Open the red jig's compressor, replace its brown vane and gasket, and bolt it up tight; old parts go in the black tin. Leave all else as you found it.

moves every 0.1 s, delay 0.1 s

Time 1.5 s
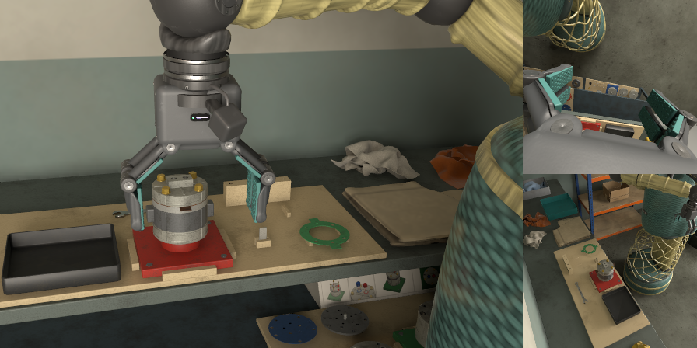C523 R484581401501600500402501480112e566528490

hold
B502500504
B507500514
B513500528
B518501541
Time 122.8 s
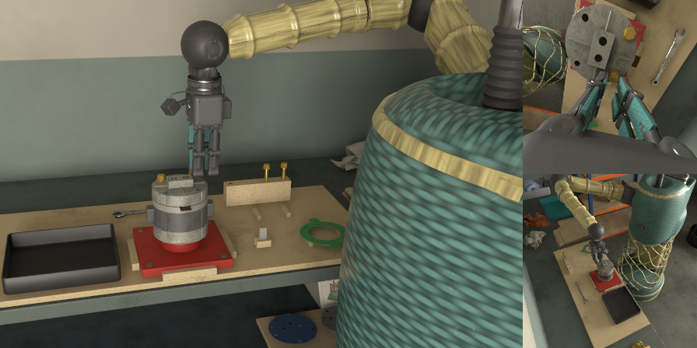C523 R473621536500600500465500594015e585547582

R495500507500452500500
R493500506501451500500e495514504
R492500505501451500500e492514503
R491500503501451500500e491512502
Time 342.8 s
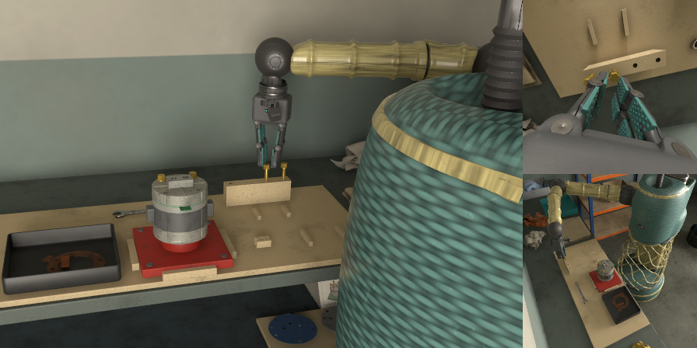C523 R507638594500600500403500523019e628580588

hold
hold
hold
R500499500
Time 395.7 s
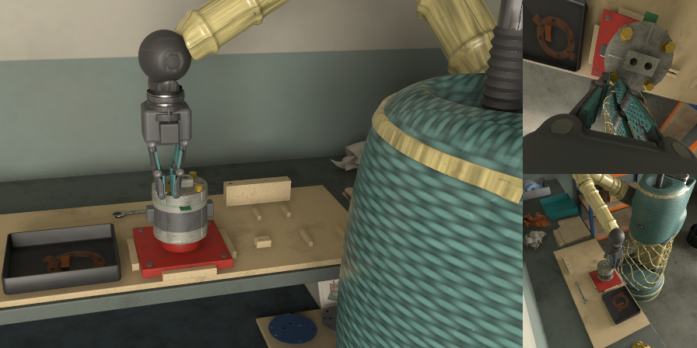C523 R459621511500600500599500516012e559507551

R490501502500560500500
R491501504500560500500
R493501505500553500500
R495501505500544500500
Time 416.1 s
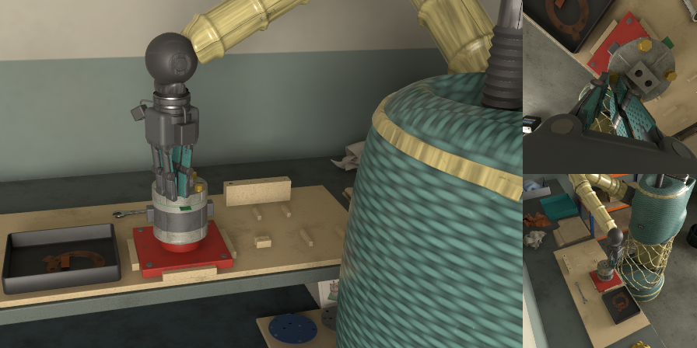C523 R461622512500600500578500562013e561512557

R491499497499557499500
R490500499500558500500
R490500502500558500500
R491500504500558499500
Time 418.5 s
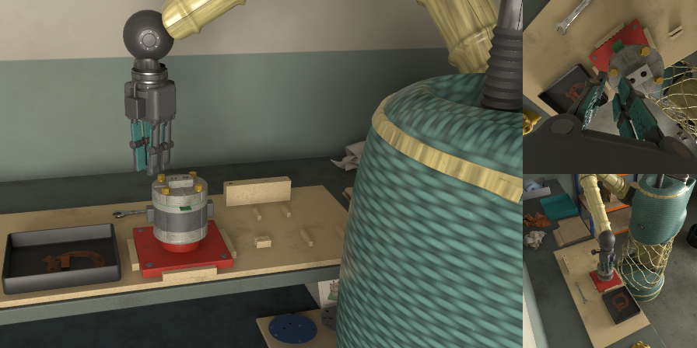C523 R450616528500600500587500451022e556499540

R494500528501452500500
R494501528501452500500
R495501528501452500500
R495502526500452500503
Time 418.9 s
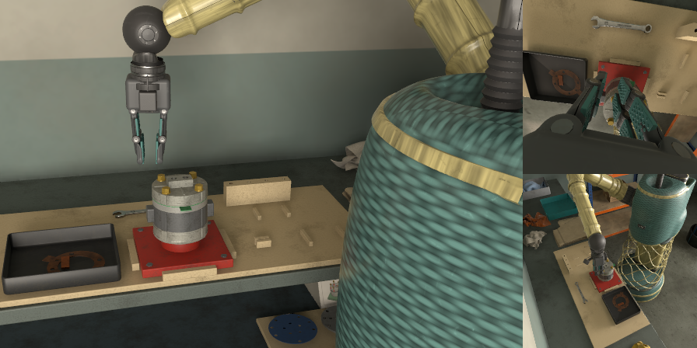C523 R447616540500600500598500522022e559513556

R495504525500452501500
R495507524501452501500
R496508522501452500500
R496509519501452500500
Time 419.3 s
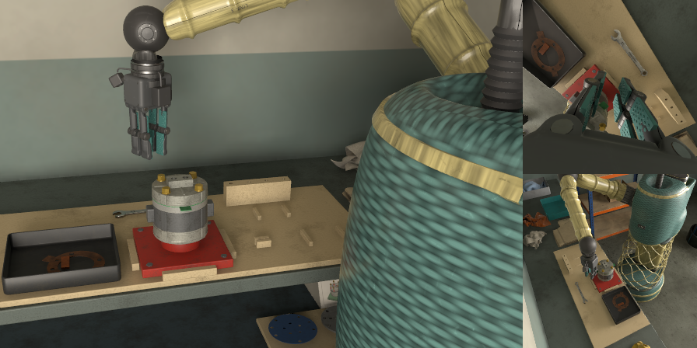C523 R445618551499600499558501582025e561526566

R496511518501452501500
R496514518501453500500
R497517517501454500500
R496530518500469500500
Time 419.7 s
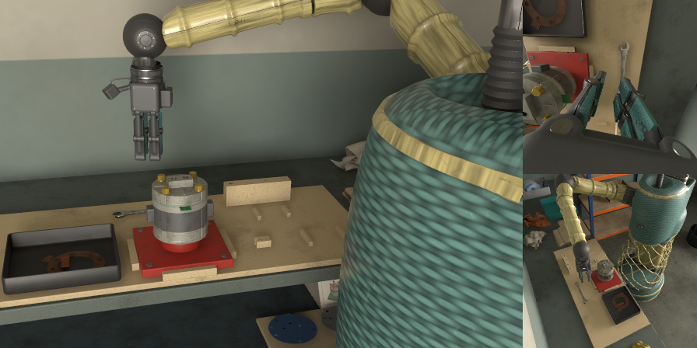C523 R443623559500600500489500599025e561538572

R495544521500488500500
R496551518
R497549511
R499539505
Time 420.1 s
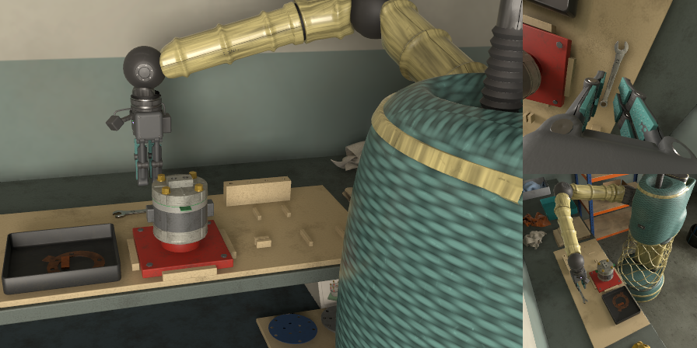C523 R441642567501600499469501595025e558550576

R500529501
R500517500
hold
hold
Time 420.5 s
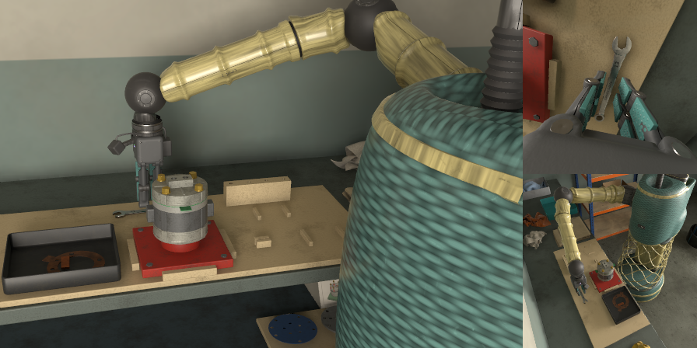C523 R441654568500600499470501595025e555556577

hold
hold
R499501500
R499502499
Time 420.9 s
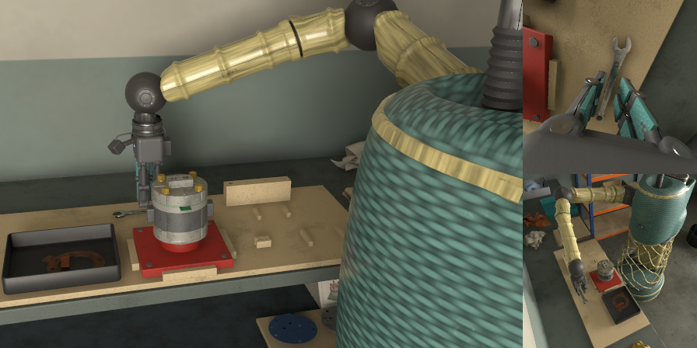C523 R441653568500600499470501595025e556556577

R499503499
R499504500
R499505500
R500505500
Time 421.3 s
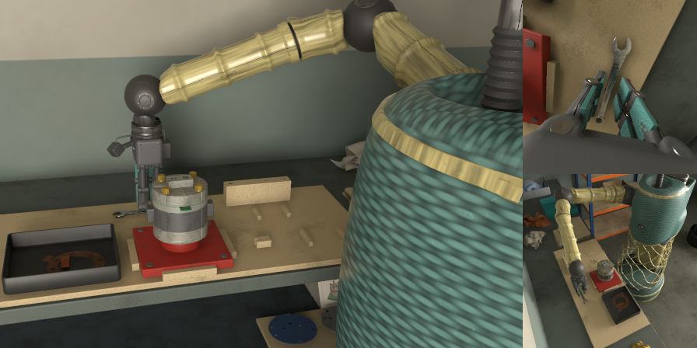C523 R441655568500600499470501595025e555557577

R500505500
R500505500
R500506499
R500505499
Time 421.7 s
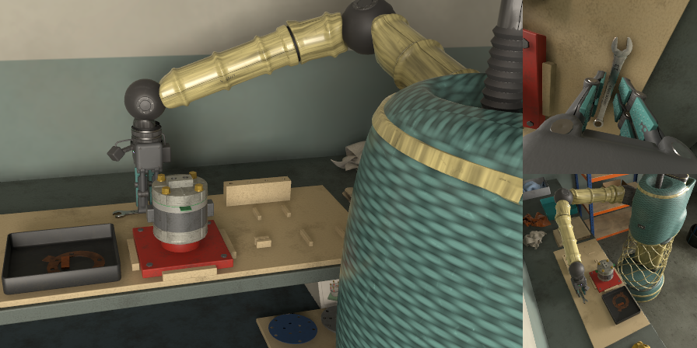C523 R440657568500600499470501595025e554558577

R500505500
R500505500
R500504500
R500500500
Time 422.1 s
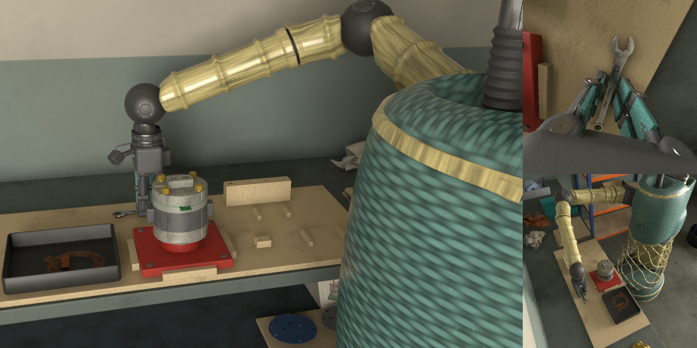C523 R440659568500600500470500595025e554559578

hold
hold
R500500500500500500503
hold
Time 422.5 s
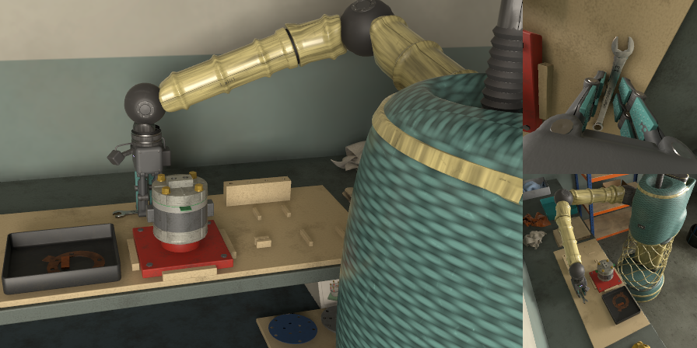C523 R440659568500600500470500595025e554559578

hold
R500500500500500500472
hold
hold
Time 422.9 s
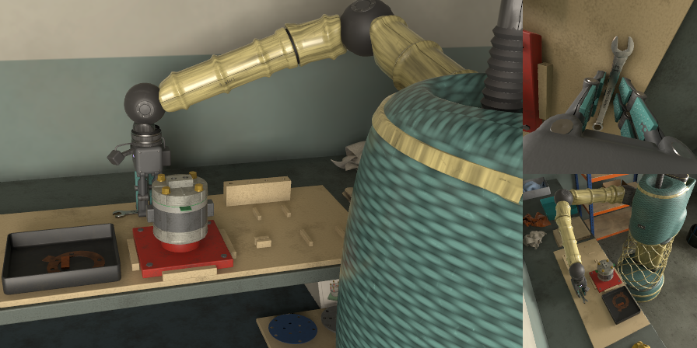C523 R440659568500600500470500595018e554559577

hold
hold
hold
R500492499
R500482499
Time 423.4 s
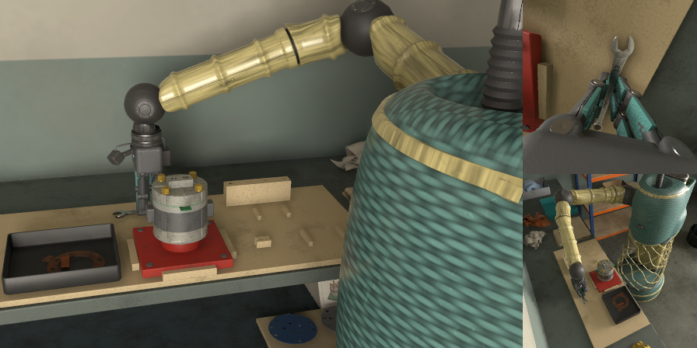C523 R441659568500600500470500595014e554559577

R500470499
R500460499
R500450500
R500443499
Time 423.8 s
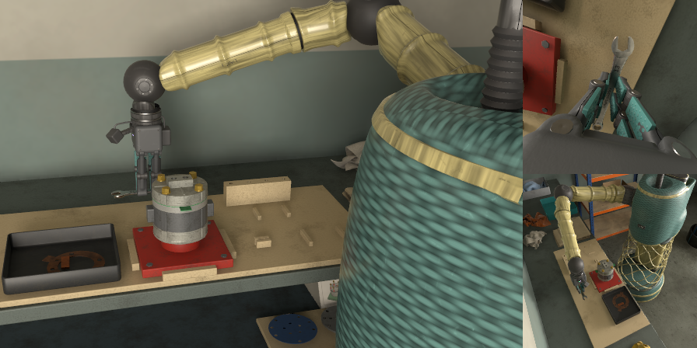C523 R441644568500600500470500595014e556553577

R499441493
R497445487500498500500
R495461483500485500500
R495478481500470500500
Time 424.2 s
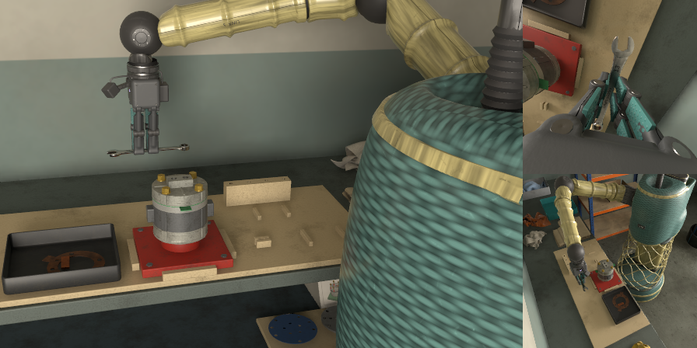C523 R440620564499600500466500594014e559542574

R495490483500459500500
R496494486500453500500
R497496487500452500500
R497496485500452500500
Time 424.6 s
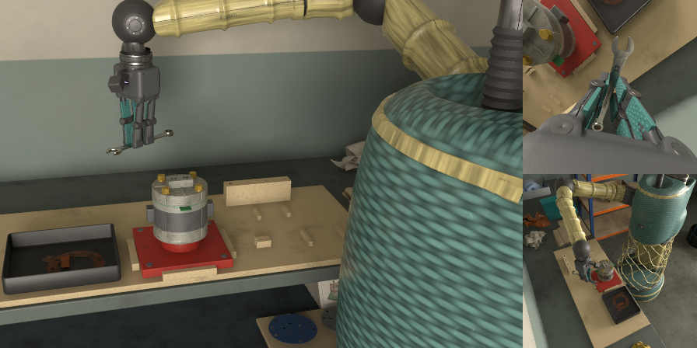C523 R438615557500600499417500555014e558542573

R496496484500451500500
R495497483501451500500
R495499482501451500500
R496499482500451500500
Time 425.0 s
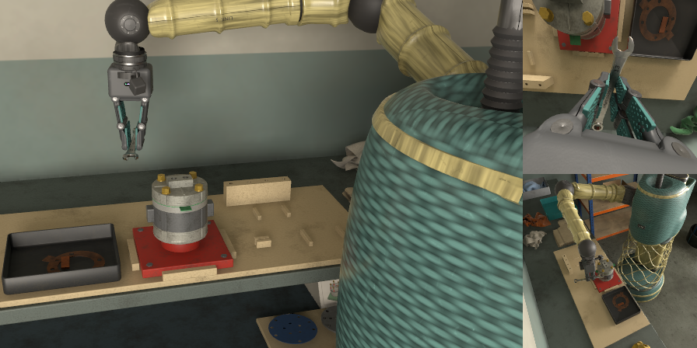C523 R437614550500600500401500484014e556546574

R496499482500451500500
R496502482500454500500
R496509485501465500500
R497516489501478500500
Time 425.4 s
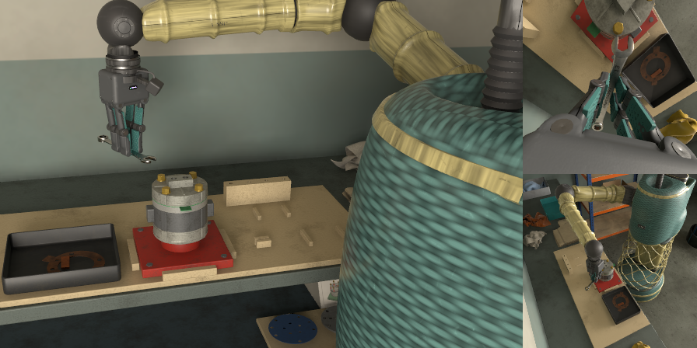C523 R435615542500600500436500423014e552550574

R498517494500490500500
R499514499
R500507500
R501502499
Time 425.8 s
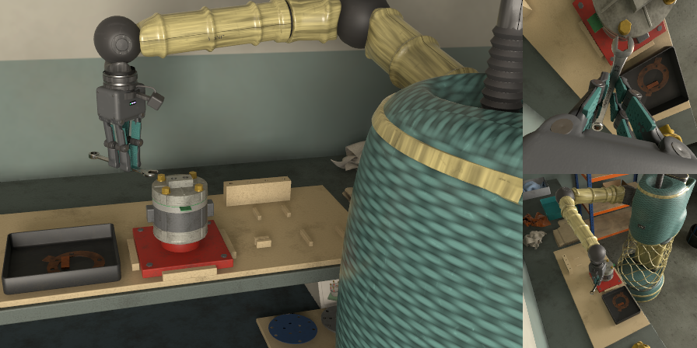C523 R434622540500600500447500415014e550554575

hold
hold
R500499500500499500500
R500499498500497500500
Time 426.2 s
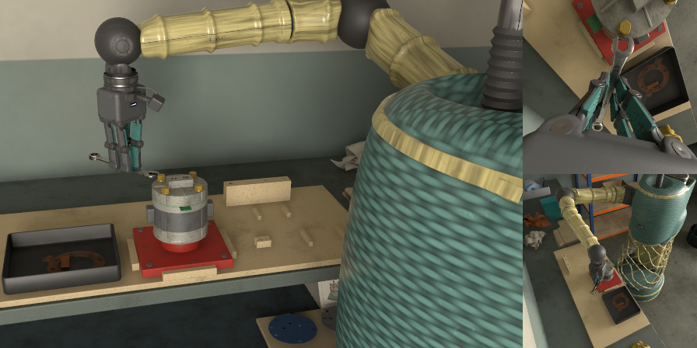C523 R435622540500600500447500415014e551555575

R499500495500495500500
R499500494500494500500
R499500494500493500500
R500499494500493500500
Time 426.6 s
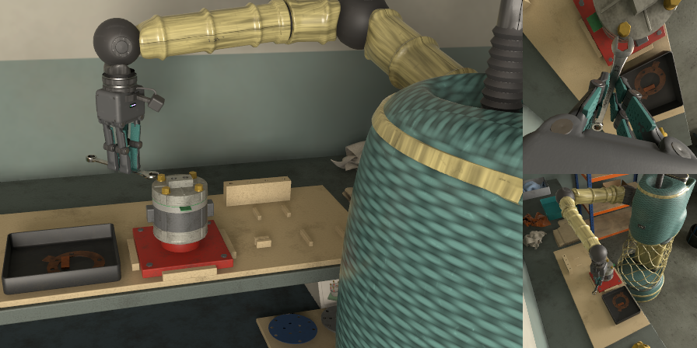C523 R434622538500600500454500411014e550555575

R501499495500495500500
R502499497
R502500499
R502500501
